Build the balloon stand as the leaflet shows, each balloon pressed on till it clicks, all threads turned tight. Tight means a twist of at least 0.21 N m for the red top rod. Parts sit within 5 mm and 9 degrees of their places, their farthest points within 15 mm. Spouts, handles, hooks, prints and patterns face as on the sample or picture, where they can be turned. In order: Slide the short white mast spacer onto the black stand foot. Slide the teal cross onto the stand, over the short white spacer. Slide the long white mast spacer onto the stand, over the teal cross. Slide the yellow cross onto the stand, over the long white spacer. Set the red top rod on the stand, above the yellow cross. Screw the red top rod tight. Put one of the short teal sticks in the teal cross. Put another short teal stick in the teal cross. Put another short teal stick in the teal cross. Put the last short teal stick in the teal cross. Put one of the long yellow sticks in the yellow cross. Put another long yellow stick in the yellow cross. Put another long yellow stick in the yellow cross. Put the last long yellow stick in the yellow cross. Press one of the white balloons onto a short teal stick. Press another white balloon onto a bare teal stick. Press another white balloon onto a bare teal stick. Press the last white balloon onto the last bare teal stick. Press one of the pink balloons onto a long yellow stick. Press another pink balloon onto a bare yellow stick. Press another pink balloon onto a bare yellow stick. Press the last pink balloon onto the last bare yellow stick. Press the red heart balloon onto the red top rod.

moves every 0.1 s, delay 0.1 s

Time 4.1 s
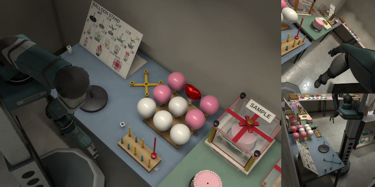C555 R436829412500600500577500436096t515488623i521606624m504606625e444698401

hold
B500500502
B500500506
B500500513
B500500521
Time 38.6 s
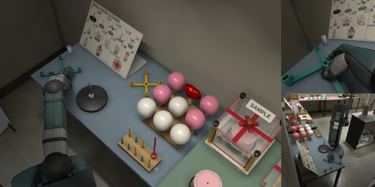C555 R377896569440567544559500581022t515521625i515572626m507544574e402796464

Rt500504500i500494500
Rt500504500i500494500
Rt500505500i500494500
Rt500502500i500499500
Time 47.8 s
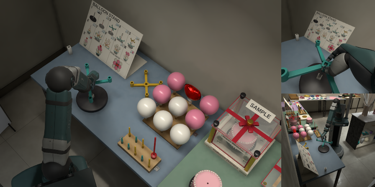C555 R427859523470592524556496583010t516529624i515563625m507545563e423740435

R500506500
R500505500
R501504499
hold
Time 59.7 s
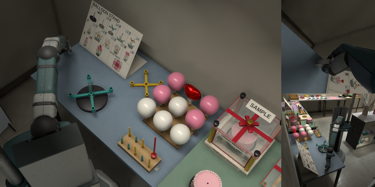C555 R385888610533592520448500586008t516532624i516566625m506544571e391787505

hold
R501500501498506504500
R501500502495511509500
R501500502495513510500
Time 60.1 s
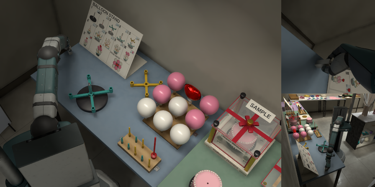C555 R385888611528595514455500589008t515532624i516566625m506544571e392788506

R502500501496513510500
R502500500496514510500
R502500501496514510500
R502500501497514510500
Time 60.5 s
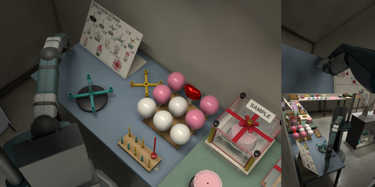C555 R385888611515599504474500597008t515532624i516566625m506544571e393790506

R502500501498514510500
R502500500499514510500
R502501500499515510500
R502501500500515510500
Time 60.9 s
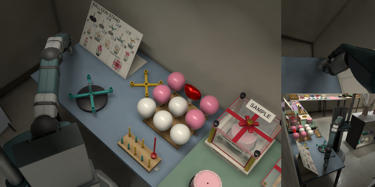C555 R386888611500600500495500600008t515532624i516566625m506544571e394791506

R502501500500514510500
R502500500501514510500
R502500500502514510500
R502501499502514510500
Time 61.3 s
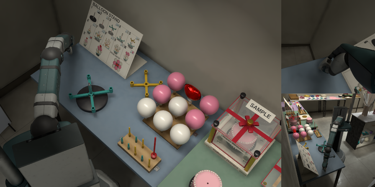C555 R386888611485599503517500599008t515532624i516566626m506544571e395789506

R502501499502514511500
R502501499503514511500
R503501498504513511500
R502501498504513511500
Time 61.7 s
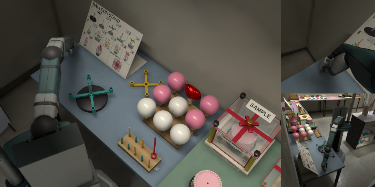C555 R386888611471595512537500593008t515532624i516566626m506544571e396787505

R502501499504512510500
R501501499503507506500
hold
hold
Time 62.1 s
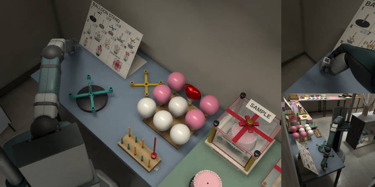C555 R386888610463591519547500588008t515532624i516566626m506544571e396786505

hold
R500497500
R500492500
R500484500
R500477500
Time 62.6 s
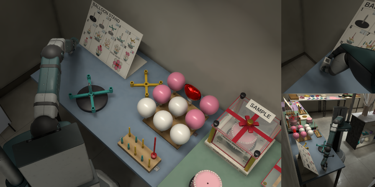C555 R386886610463591519547500588008t515532624i516566626m506544571e396783505

R500470500
R500466500
R500467500
R500473500
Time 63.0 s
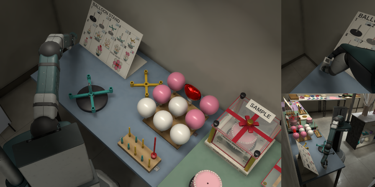C555 R386872610463591519547500588008t515532624i516566626m506544571e396774502

R500481500
R500489500
R500495500
hold
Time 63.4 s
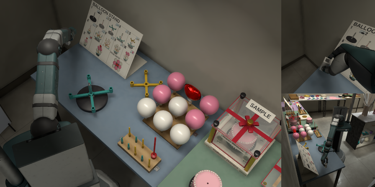C555 R386866610464591519547500588008t515532624i516566626m506544571e396770500

hold
B499500500
B492500496
B478500490
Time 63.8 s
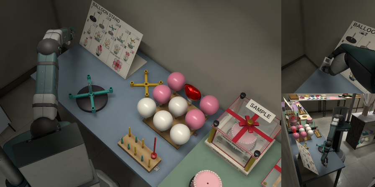C555 R387866610464591519547500588008t515532624i516566626m506544571e397770499

B463501483
R501497498 B451501477
R501498499 B445501474
B442501473
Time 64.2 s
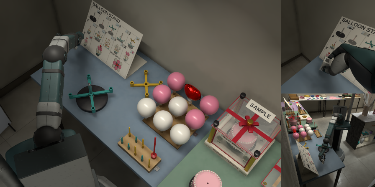C555 R404866595465591521551500586008t515532624i516566626m506544571e410770482

B445501474
B451501477
B462501482
R499501501 B477501489
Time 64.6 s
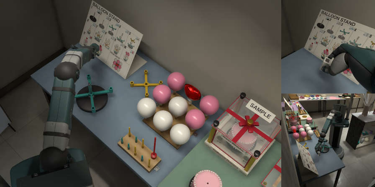C555 R427866573466591524558500582008t515532624i516566626m506544571e423770461

B492500495
B500500488
B501500470
R503500500 B500500452
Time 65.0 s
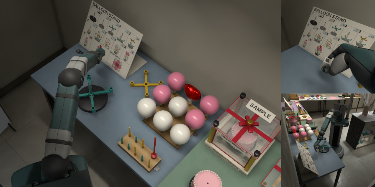C555 R434866570467591525560500580008t515532624i516566626m506544571e428770459

B500500442
R500500500 B500500439
B500500444
B500500456
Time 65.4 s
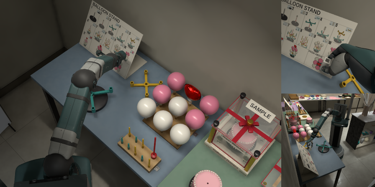C555 R469866564472591530573500568008t515532624i516566626m506544571e444770456

B500500473
R499500501
R498500500
hold
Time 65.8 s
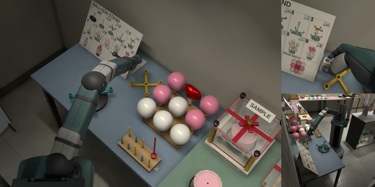C555 R482866560474591532578500563008t515532624i516566626m506544571e448770455

hold
hold
R500500500t500504500i500496499
Rt501511497i501488496m500500499
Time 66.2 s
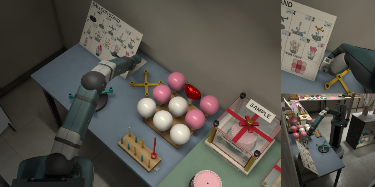C555 R482866560474591532577500563008t515532624i516566626m506544571e448770455

Rt502520493i503480493m500500497
R500499500t503524491i504476491
R499496499m500500497
R498491498t502523491m500500497
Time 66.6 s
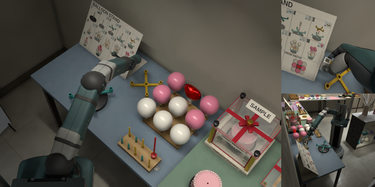C555 R481866560474591532577500563005t516533624i516564625m506544568e447770455

R493485496500499500500m500500497
R487480492m500500497
R478478485500498500500
R471478479500497500500
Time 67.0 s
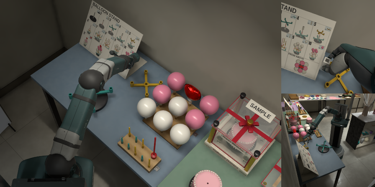C555 R478859557473591532577500564005t515534624i516564625m506544564e444761451

R464478475499496500500m500501499
R460479474499495500500
R459480473499495500500
R459480473499494500500
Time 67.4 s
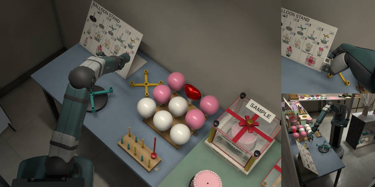C555 R462850546472591530572500569006t515534624i516564625m506545563e437746442

R458480473499494500500
R458480473499494500500
R458481473499494500500
R458484474499494500500
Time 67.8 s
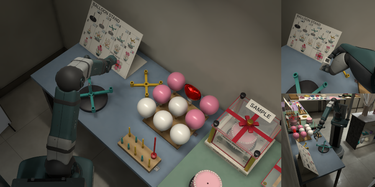C555 R445841534470591527566500575006t515534624i516564625m506545563e429735431

R462490477499494500500
R467496480499494500500
R474503485500496500500
R481510489500497501500
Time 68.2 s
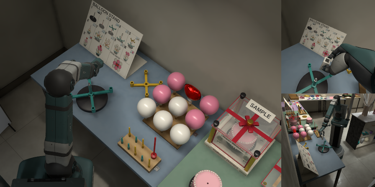C555 R431838524467591524560500580006t515534624i516564625m506545563e424730424

R488516493
R493519496499499500500
R496517499
R498512500500499500500
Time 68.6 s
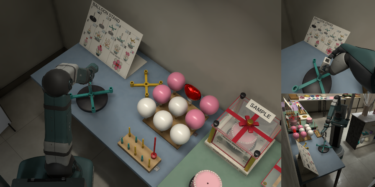C555 R426845522466591523558501582006t515534624i516564625m506545563e423732427

R500506500
hold
R500500500t504523491
hold
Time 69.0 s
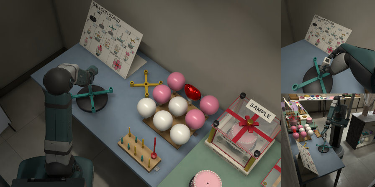C555 R426847522467591523557500582006t515534624i516564625m506545563e423733428

hold
R502501500499501501500
R504503500498502501500
R505504500498502502500
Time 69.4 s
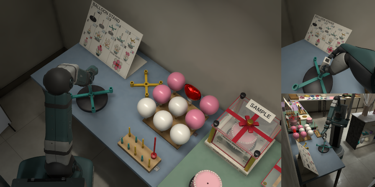C555 R427847522466591522558502581006t516534624i516564625m506545563e424733429

R503505500
R501505500499501500500
R501506500
R501506500500500500500
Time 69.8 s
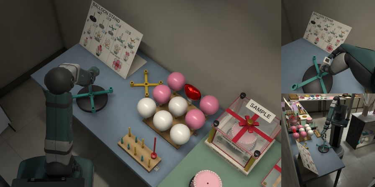C555 R427850522465591521560504580006t516534624i516564625m506545563e424734430

R500506500
R500505500
R500505500
R500506500
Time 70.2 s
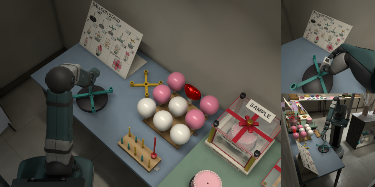C555 R428852522465591521560504580006t516534624i516564625m506545563e424735432

R500506500
R500506500
R500505500
hold
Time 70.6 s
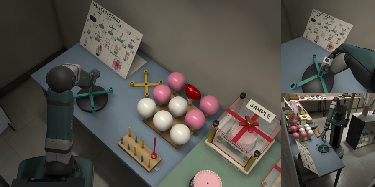C555 R428855522465591521560504580006t516534624i516564625m506545563e425736433

hold
hold
R500504500
R500509500
R500515500
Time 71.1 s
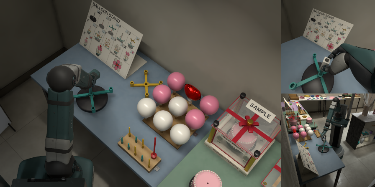C555 R428856522466591521560504580006t516534624i516564625m506545563e425737435

R500521500
R500524500
R500525500
R500522500
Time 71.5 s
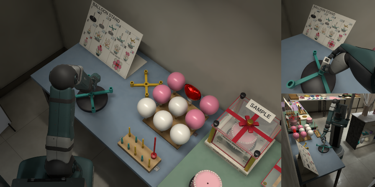C555 R428865522465591521560504580006t517533624i516564625m506545563e426743441

R500517500
R500512500t501524491
R500508500
hold
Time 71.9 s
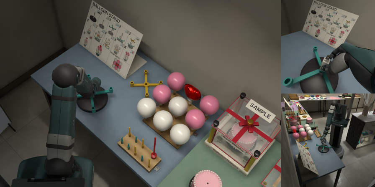C555 R427872522465591521560504580006t517533624i517564625m506545563e426747445

R500502500
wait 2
R500501500t500512496i501488496
Rt500501500i500499500
R500500500t500498500i500502500
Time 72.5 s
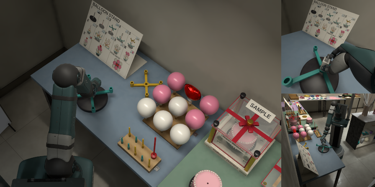C555 R428872522466591522560503580007t517532624i516564625m506545563e426747445

R500498499t500496500i500504500
R500495499t500489500i500509500m500499503
R500490500t499489500i499509501m500500506
R500482500t499493500i499504501m500500506
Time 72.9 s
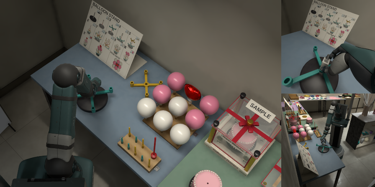C555 R428871522465591522560504580018t516525625i516571625m506544565e426745443

R500475500t499498500i499500500m500500506
R500471500m500499505
R500472500m500499504
R500479500m500500502
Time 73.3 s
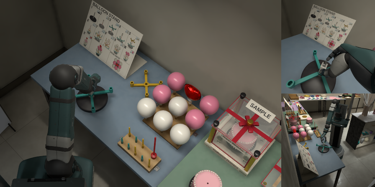C555 R428860522465591522560504580023t516520625i515573625m506543572e425738436

R500487500m500500501
R500494500
Rm500500501
hold
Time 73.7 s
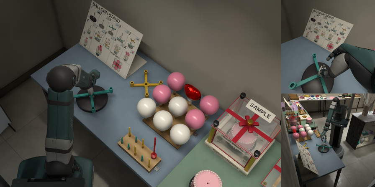C555 R428855522466591522560504580023t515520625i515573625m506543574e425736433

hold
R500494500t500493500i500507500
R501487501
R507481502500501500500
R514481504500502500500
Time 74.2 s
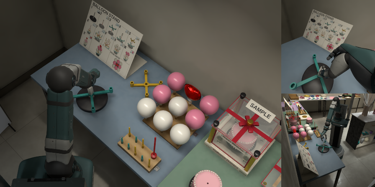C555 R428851522466591522560504580031t515515625i515579625m506543574e425734430

R524486509500504499500
R534495512500505499500
R543504514500506499500
R549511516500507499500
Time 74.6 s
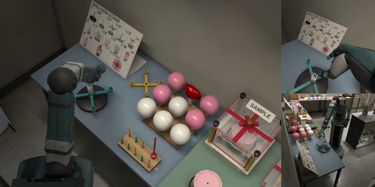C555 R440847526468592523565503576033t515514625i515580625m506543574e429736431

R551516516500507499500
R551518516500506498500
R551518516500506498500
R551518516500506499500
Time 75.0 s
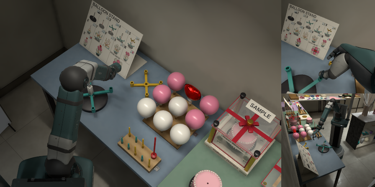C555 R461854533472593526572502569033t515514625i515580625m506543574e438745439

R551518515500506499500
R551518515500505498500
R551519515500505498500
R550522515500505498500
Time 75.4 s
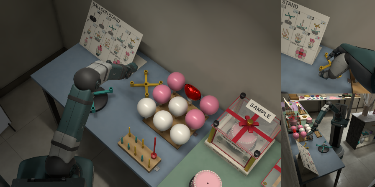C555 R482862540476593527577502563033t515514625i515580625m506543574e448757446

R546527514500504498500
R540531512500503498500
R530534509500503499500
R519534506
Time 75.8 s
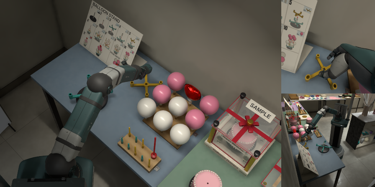C555 R500874546479594527581501559033t515514625i515580625m506543574e457773452

R509527502
R503519500
R501509499
hold
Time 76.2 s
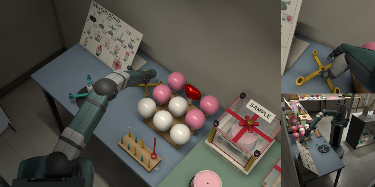C555 R504884547480594528581501558033t515514625i515580625m506543574e459781453

hold
hold
R500506500
R500512500
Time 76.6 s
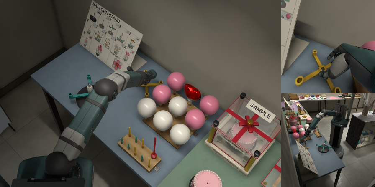C555 R504885547480594528581500558033t515514625i515580625m506543574e459781454

R500519500
R500522500501500500500
R500520499
R500515499
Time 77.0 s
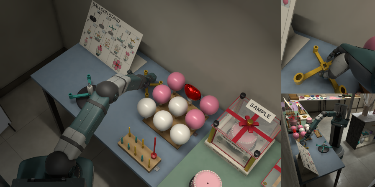C555 R504893547480594529582500558033t515514625i515580625m506543574e460788455

R500508500
hold
hold
hold
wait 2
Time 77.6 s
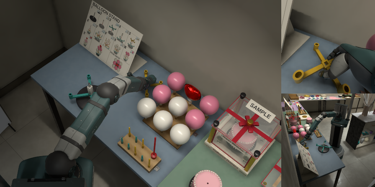C555 R504896547480594529582500558033t515514625i515580625m506543574e460789455

R501499500500500500500
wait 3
Rt500507500i500495500
hold
Rt500506500i500495500
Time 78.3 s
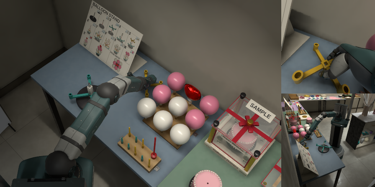C555 R504895547480594529582500558028t515517625i515577625m506543574e460789455

Rt500505500i500495500
Ri500495500
Rt500504500i500495500
Rt500504500i500495500
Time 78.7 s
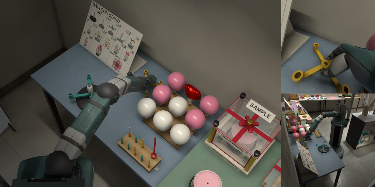C555 R504895547480594529582500558020t515522625i515572625m506543574e460789455

Rt500502500i500498500
Rt500505499i501495499m500500498
Rt500507498i501493498m500500497
Rt501509498i501491498m500500497
Rm500500497
Rm500500497
Rm500500497
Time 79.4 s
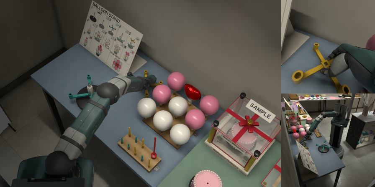C555 R504895547480594529582500558017t515524624i516569625m507543570e460789455

hold
Rm500500497
hold
R500500500498497498500t500505499i500495499m500500497
R500499501494493496500m500501499
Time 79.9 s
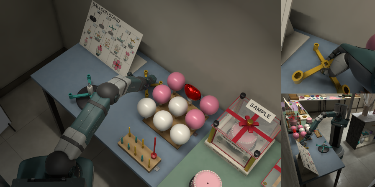C555 R504895547481594527581499559017t515524624i515570625m507543566e460790455

R499499502492489494500m500501500
R499499502492488493500m500500501
R499500501493487493500
R499500501493487493500
